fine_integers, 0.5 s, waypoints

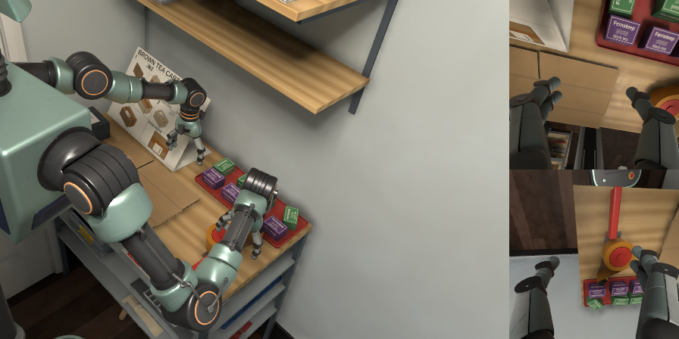R 430 -350 187, 3 11 -99, 12 99 12, 108, tips 0 -62 148, 12 63 149, -12 63 149. L 628 -7 169, -1 0 -100, -1 -100 0, 97, tips 0 57 148, 12 -57 148, -12 -57 148. Base. Camera -311 -688 1178, 68 31 -67, 53 -83 16
42966,-35022,18745,1845,31055,1796,10759,0,-6177,14811,1151,6292,14878,-1152,6292,14878,62780,-712,16934,-31379,131,101,9727,0,5741,14775,1152,-5696,14813,-1152,-5696,14813,0,0,0

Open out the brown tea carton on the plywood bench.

42891,-34925,18911,1828,31059,1787,11962,0,-6916,14536,1152,6815,14683,-1151,6815,14683,62793,-673,16915,-31379,129,100,8933,0,5662,14554,1152,-5566,14658,-1151,-5566,14658,-2,-7,-2
